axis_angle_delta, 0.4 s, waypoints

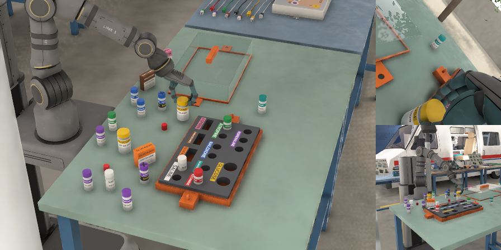R 425 148 71, -1 0 -100, 99 17 0, 29, tips 13 18 104, 17 60 105, 3 60 105. Camera 1003 -1361 1120, -29 77 -58, 94 34 -1

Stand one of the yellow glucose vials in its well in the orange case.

position: 4.3 -4.2 4.5; rotation: -0.05 -0.04 -1.00 2.0; gripper: 1.5; thumb: 0.1 1.8 -0.5; index: -0.1 -1.2 -0.3; middle: 0.0 -0.7 -0.2
